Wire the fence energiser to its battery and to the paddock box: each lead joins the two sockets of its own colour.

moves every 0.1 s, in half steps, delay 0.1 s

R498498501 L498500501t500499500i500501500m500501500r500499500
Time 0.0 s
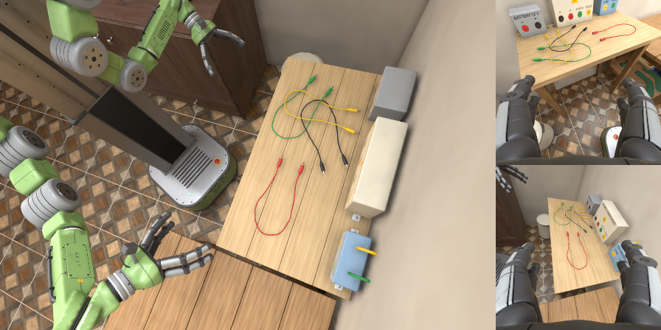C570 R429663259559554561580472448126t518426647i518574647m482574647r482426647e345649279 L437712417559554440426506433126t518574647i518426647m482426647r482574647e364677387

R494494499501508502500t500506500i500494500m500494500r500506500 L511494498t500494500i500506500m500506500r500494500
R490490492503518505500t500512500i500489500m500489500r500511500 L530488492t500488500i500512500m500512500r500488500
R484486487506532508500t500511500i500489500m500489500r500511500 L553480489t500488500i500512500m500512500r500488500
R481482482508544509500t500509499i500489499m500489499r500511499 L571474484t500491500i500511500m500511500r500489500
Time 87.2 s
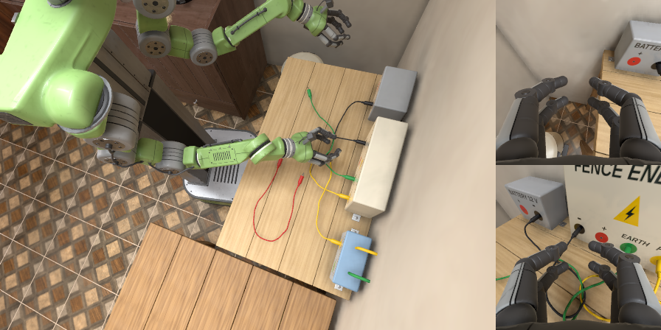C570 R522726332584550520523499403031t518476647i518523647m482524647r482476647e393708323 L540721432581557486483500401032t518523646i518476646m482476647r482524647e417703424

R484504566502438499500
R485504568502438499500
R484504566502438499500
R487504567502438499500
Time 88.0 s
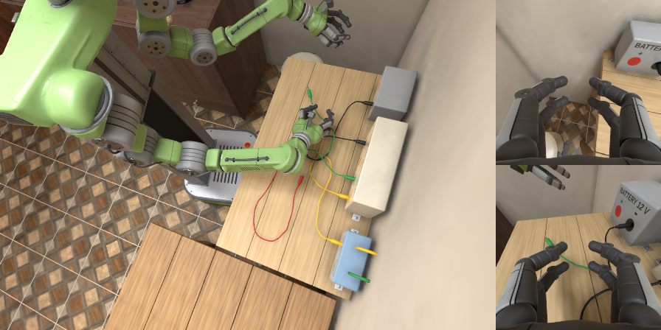C570 R515728362539548578590499456031t518476647i518523647m482524647r482476647e412706321 L540721432581557486483500401032t518523646i518476646m482476647r482524647e417703424

R485504568501438502500
R488502568500440500500
R487504564502448499500
R487502557500458500500
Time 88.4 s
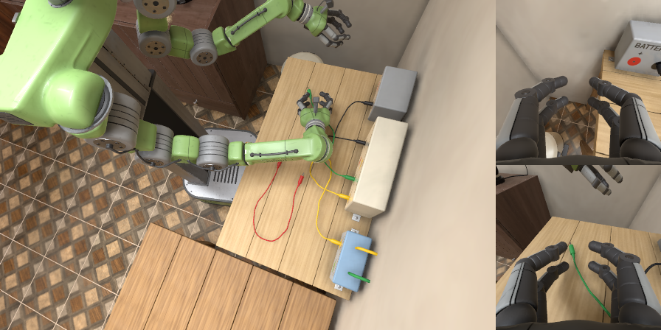C570 R512729376506548588600500493031t518476647i518523647m482524647r482476647e431699322 L540721432581557486483500401032t518523646i518476646m482476647r482524647e416703424

R488502547500472500500
R491500537500486500500
R492500520
R494500506
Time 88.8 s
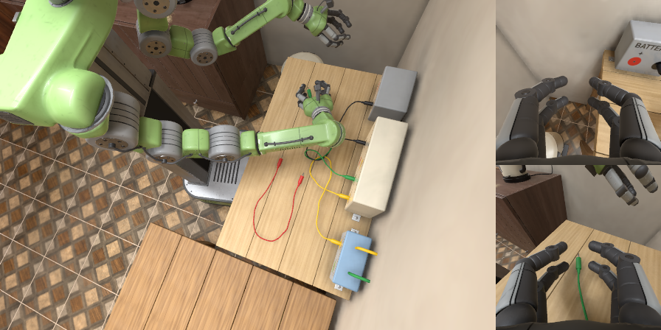C570 R509730387486547587599500516031t518476647i518523647m482524647r482476647e441694327 L540721433581557486483500401032t518523646i518476646m482476647r482524647e416703424

hold
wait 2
R499498498
hold
R498496497
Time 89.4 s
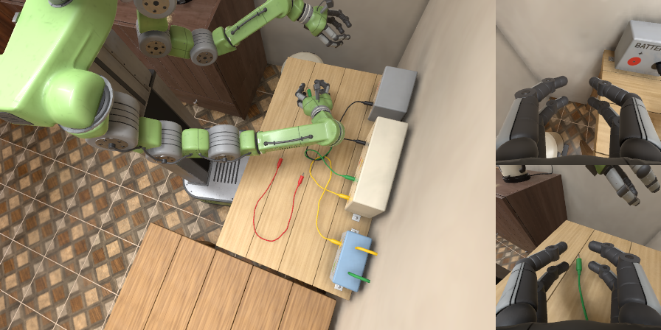C570 R509730387486548587599500516031t518476647i518523647m482524647r482476647e441694327 L540721433581557486483500401032t518523646i518476646m482476647r482524647e416703424

hold
hold
hold
R498510504t500505500i500494500m500494500r500505500
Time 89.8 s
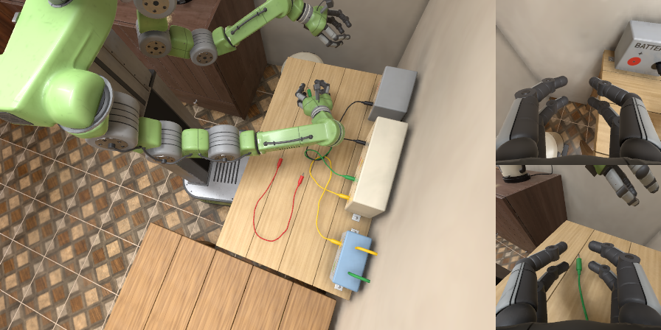C570 R509730387486548587599500516031t518476647i518523647m482524647r482476647e441694327 L540721433581557486483500401032t518523646i518476646m482476647r482524647e416703424

R497522509500498500500
R496532512t500505500i500494500m500494500r500506500
R496536512503498501500t500503499i500495498m500495498r500505498
R497536509t500511496i500484494m500484494r500516494
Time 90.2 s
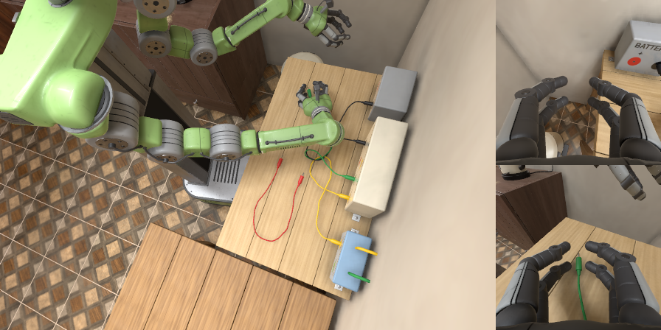C570 R509735389485547587599500517020t518482647i518518647m482518647r482481647e442694328 L540721433581557486483500401032t518523646i518476646m482476647r482524647e416703424

R496528505t500502500i500496499m500496499r500503499
R496518501t500507498i500490497m500489497r500510497
R497512499t500496502i500508503m500508503r500493503
Rm500508503r500493503
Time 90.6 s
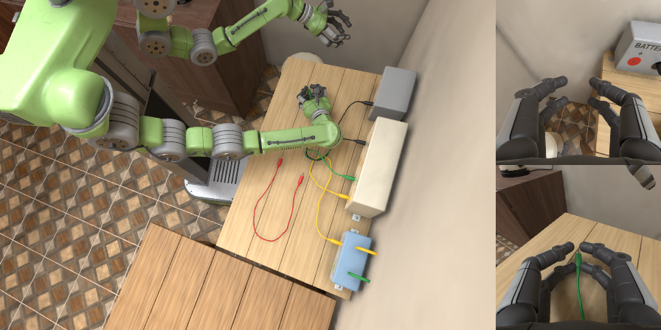C570 R509740390485546587599500517004t518488645i518508644m482509644r482489644e443695328 L540721433581557486483500401032t518523646i518476646m482476647r482524647e416703424

Rm500510503r500492504
Rt500498501r500496502
hold
Rm500503501
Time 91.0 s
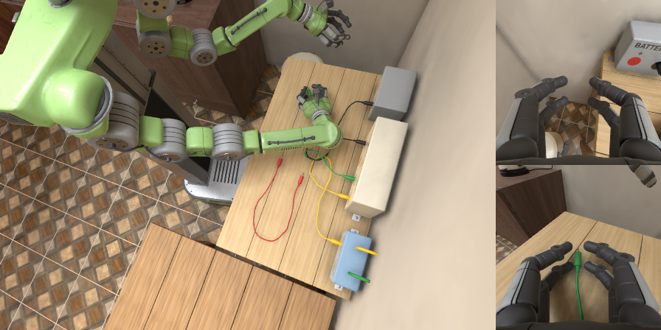C570 R509741390485546587599500517016t518484647i518516646m482518647r482483647e443695328 L540721433581557486483500401032t518523646i518476646m482476647r482524647e416703424

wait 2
R496500501
R494498502m500501500
hold
R496502501r500499500
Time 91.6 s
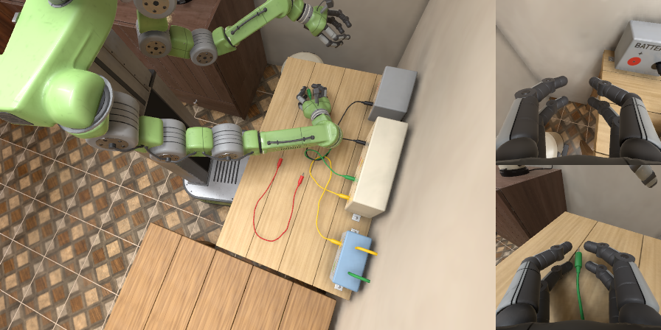C570 R508741390485546587599500517017t518484647i518516646m482519647r482483647e443695328 L540721433581557486483500401032t518523646i518476646m482476647r482524647e416703424

Rm500499500
Rm500498500
hold
Rm500498500
Rt500495500i500505500m500491500r500509500
Rm500482493r500518493
hold
Rm499490495r498510494
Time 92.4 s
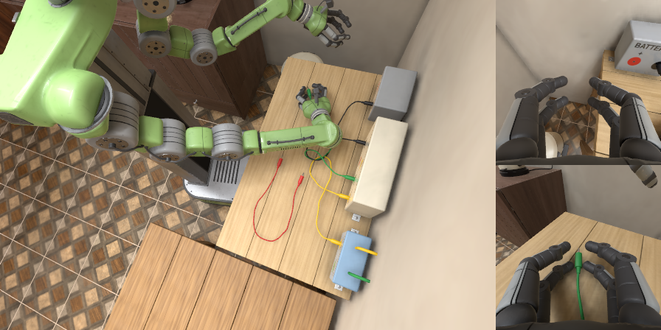C570 R508741390485546587599500517023t518480647i518519646m482512647r482487647e443695328 L540721433581557486483500401032t518523646i518476646m482476647r482524647e416703424

Rm498490495r497509495
Rm499490496r497509496
Rm499490496r497509496
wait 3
R497484492
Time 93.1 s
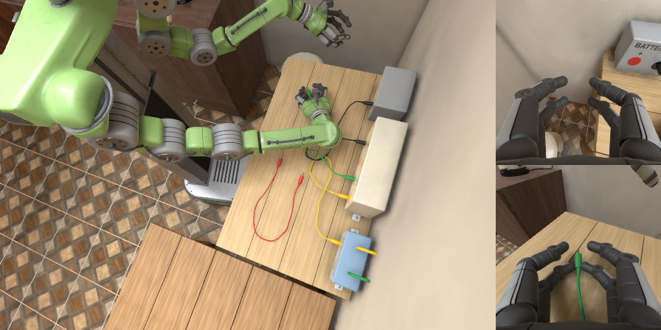C570 R508741390485546587599500517026t518479647i518521646m482512645r482488645e443695328 L540721433581557486483500401032t518523646i518476646m482476647r482524647e416703424

R497466485500502500500
R497446471500508500500
R494440456500514500500
R491440436500524500500e446520473
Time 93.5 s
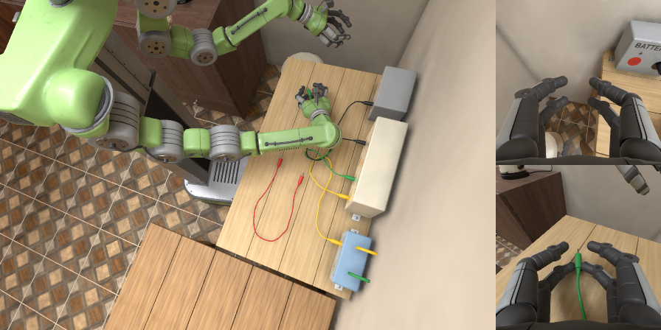C570 R508735387487547588599500514027t518479647i518521646m482512645r482487645e440696327 L540721433581557486483500401032t518523646i518476646m482476647r482524647e416703424

R489444423500534500500e432530471
R489452411503542501500e423530472
R491460407503544501500e424520476 Le503500501
R490468406502544499500
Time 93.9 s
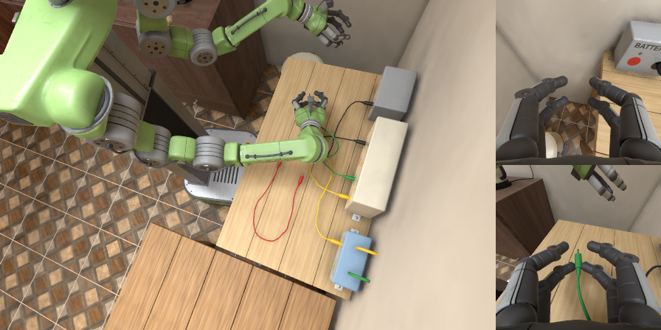C570 R507724372508547588600500491027t518479647i518521646m482512645r482487645e425701321 L540721433581557486483500401032t518523646i518476646m482476647r482524647e416703424

R489474404500544500500
R490482403500544500500
R490488403502542499500
R490494403502544499500
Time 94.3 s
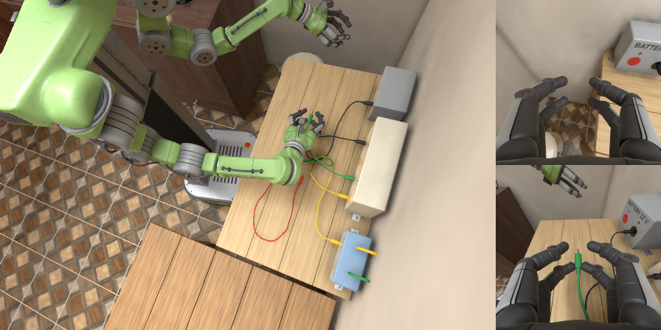C570 R506718354533547582593500463027t518479647i518521646m482512645r482487645e410704319 L540721432581557486483500401032t518523646i518476646m482476647r482524647e417703424

R490498403500544500500
R489498401500544500500
R489500401500544500500
R490502403500546500500
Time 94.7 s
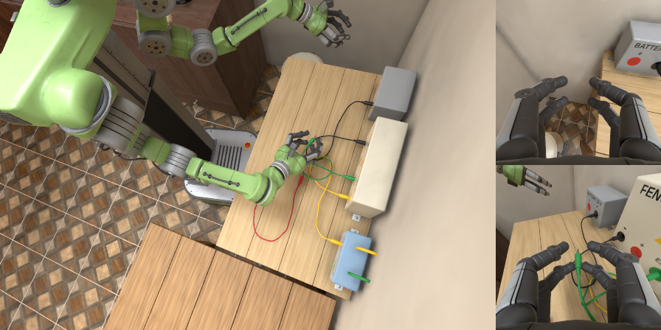C570 R505717330560546566574500433027t518479647i518521646m482512645r482488645e399705319 L540721432581557486483500401032t518523646i518476646m482476647r482524647e417703424

R492502402500546500500
R492502402500544500500
R490502403500544500500
R490502403499546498500
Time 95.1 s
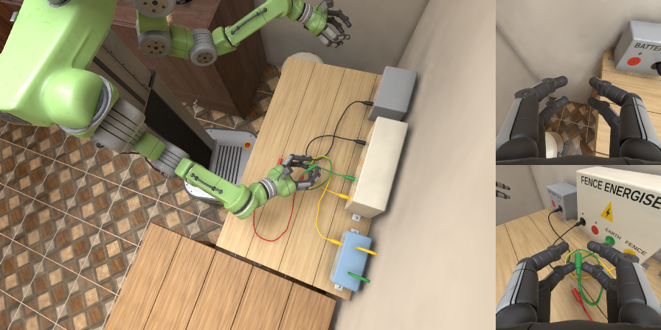C570 R503717309577546544549501413027t518479647i518521646m482512645r482488645e392706322 L540721432581557486483500401032t518523646i518476646m482476647r482524647e417703424

R492504405499546498500
R493506403499546498500
R493512403498546501500
R493518403498546501500
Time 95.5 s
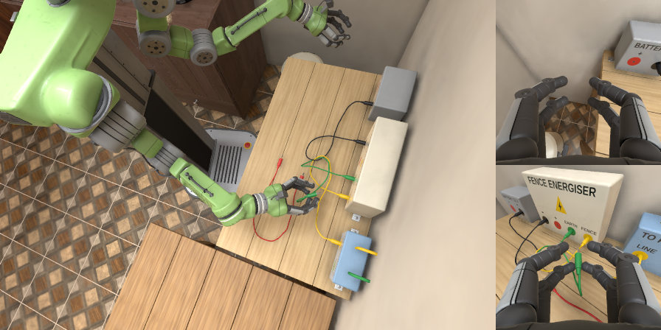C570 R502718290587545520523501403027t518479647i518521646m482512645r482488645e389707324 L540721432581557486483500401032t518523646i518476646m482476647r482524647e417703424

R492522405500546500500
R493528406499546498500
R494534408497544499500
R498536410498538501500
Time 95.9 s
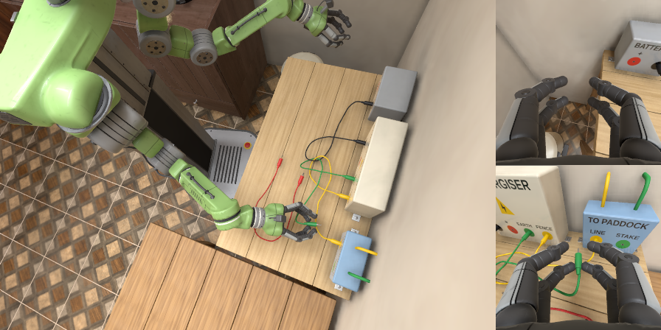C570 R501722267588545488486501401027t518479647i518521646m482512645r482487645e388707325 L540721432581557486483500401032t518523646i518476646m482476647r482524647e417703424

R502534412498530501500
R510530426498520501500
R519524442500510500500
R523516463500504500500
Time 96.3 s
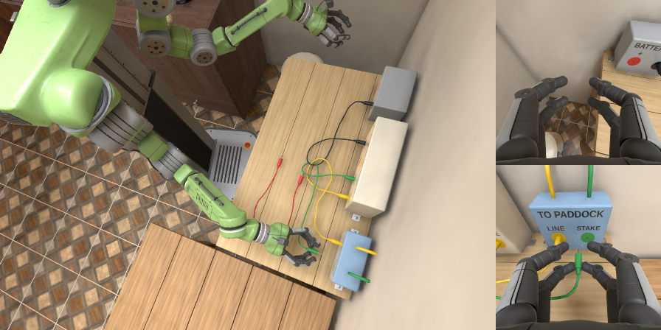C570 R501728250584545470467500406027t518479647i518521646m482511645r482487645e393708320 L540721432581557486483500401032t518523646i518476646m482476647r482524647e417703424

R522508478
R513504491
hold
hold
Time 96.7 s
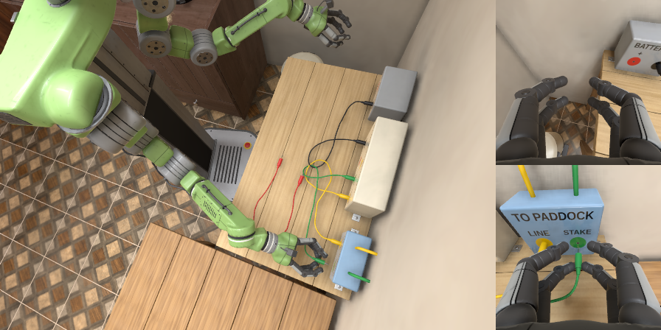C570 R506732243583545468464501407027t518479647i518521646m482511645r482487645e398709316 L540721432581557486483500401032t518523646i518476646m482476647r482524647e417703424

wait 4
R498500501
hold
hold
R498498501
hold
hold
R502498499
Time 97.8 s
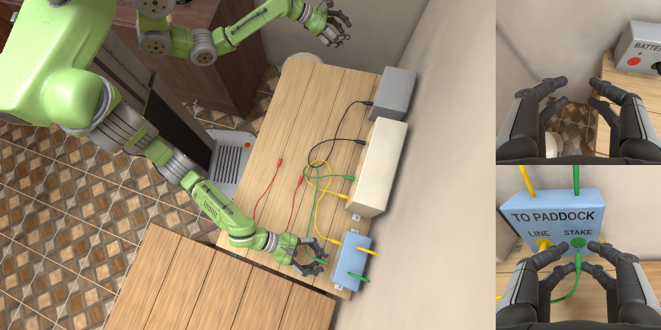C570 R506732243583545468464500407027t518479647i518521646m482511645r482487645e398709316 L540721432581557486483500401032t518523646i518476646m482476647r482524647e417703424

R505496497498498501500
R508496497
R509496496500498500500
R509498496500498500500
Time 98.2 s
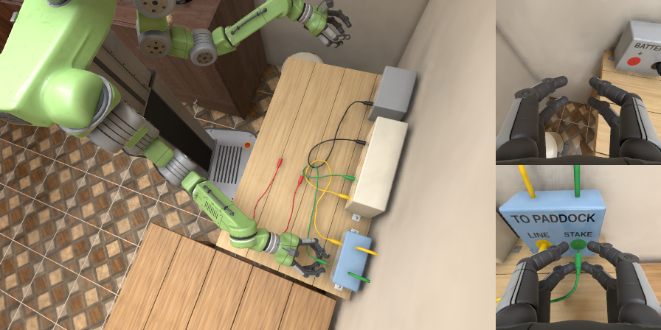C570 R507731243583546468465500406027t518479647i518521646m482511645r482487645e399708315 L540721432581557486483500401032t518523646i518476646m482476647r482524647e417703424

R507498496
R508498497
R508498497
R508498497
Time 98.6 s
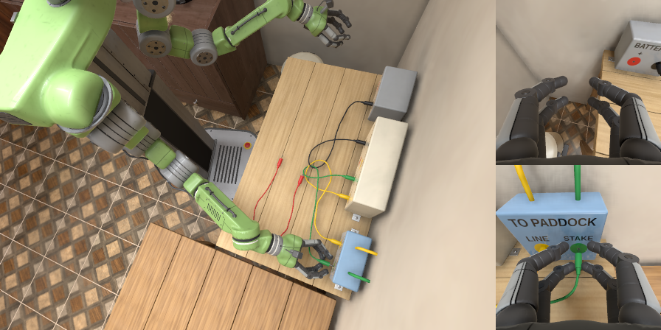C570 R509731242583546469465500406027t518479647i518521646m482511645r482487645e400708313 L540721432581557486483500401032t518523646i518476646m482476647r482524647e417703424

R508498497
R509498496
R509498496
R507498496
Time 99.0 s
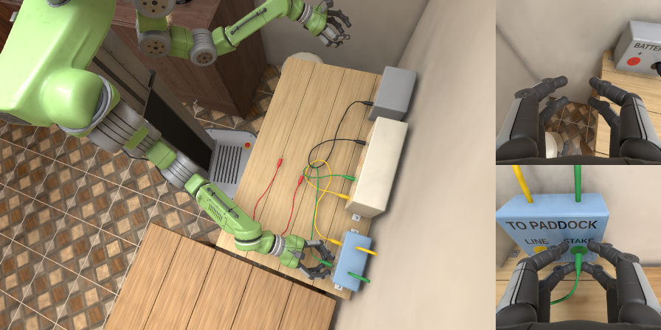C570 R511731241583546469465500406027t518479647i518521646m482511645r482487645e402708312 L540721432581557486483500401032t518523646i518476646m482476647r482524647e417703424

hold
hold
hold
hold
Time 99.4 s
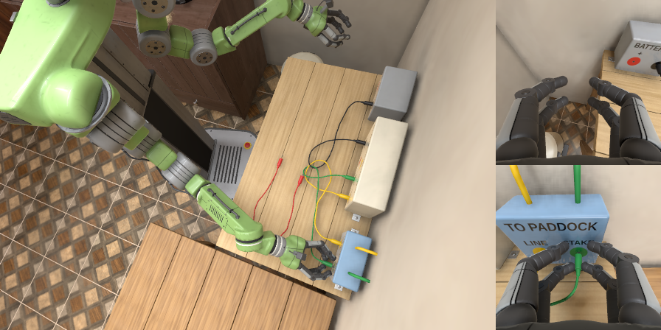C570 R511731241583546469465500406027t518479647i518521646m482511645r482487645e402708312 L540721432581557486483500401032t518523646i518476646m482476647r482524647e417703424

R500498500m500495498r500505498
R498498501m500499500r500501500
R497498502t500499500i500501500m500501500r500499500
R492498503t500498500i500502500m500502500r500499500
R489500505501502502500t500497500i500503500m500502500r500498500
R486502507502504506500t500497500i500504500m500502500r500497500
